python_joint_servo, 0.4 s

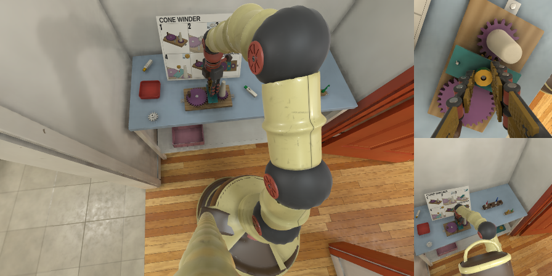R joints -30 24 17 90 0 48 -107, 561 308 74, 0 0 -100, -67 -74 0, 25. Torso joints 42. Camera 31 208 787, 35 8 -93, 23 -97 0
arm.servo_j([-0.527, 0.421, 0.301, 1.574, -0.006, 0.838, -1.871])
arm.gripper.move(0.025)
torso.move(0.042)

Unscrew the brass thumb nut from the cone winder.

arm.servo_j([-0.527, 0.419, 0.305, 1.574, -0.005, 0.838, -2.184])
arm.gripper.move(0.035)
